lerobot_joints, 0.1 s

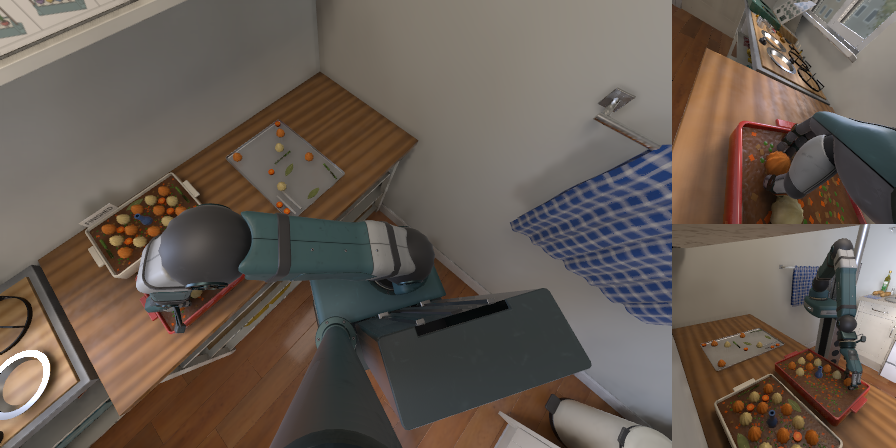R joints -82 51 95 -4 2, 135 627 50, -2 2 -100, 17 99 1, 39, tips 15 20 124, 22 73 125, 4 74 125. Torso joints 644. Base. Camera -6 159 790, 35 -9 -93, -25 -97 0
{"j1.pos": -81.7, "j2.pos": 51.1, "j3.pos": 95.4, "j4.pos": -4.4, "j5.pos": 1.8, "grip.pos": 40, "thumb_x.pos": 15.0, "thumb_y.pos": 19.9, "thumb_z.pos": 124.4, "index_x.pos": 21.7, "index_y.pos": 73.2, "index_z.pos": 125.1, "middle_x.pos": 3.8, "middle_y.pos": 74.0, "middle_z.pos": 125.3, "t1.pos": 644.3, "forward.pos": 0.0, "left.pos": 0.0, "turn_left.pos": 0.0}

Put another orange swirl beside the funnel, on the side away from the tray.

{"j1.pos": -81.6, "j2.pos": 47.9, "j3.pos": 96.6, "j4.pos": -2.4, "j5.pos": 1.7, "grip.pos": 40, "thumb_x.pos": 15.1, "thumb_y.pos": 19.5, "thumb_z.pos": 124.4, "index_x.pos": 20.7, "index_y.pos": 74.2, "index_z.pos": 125.1, "middle_x.pos": 3.8, "middle_y.pos": 74.1, "middle_z.pos": 125.2, "t1.pos": 644.3, "forward.pos": 0.0, "left.pos": 0.0, "turn_left.pos": 0.0}
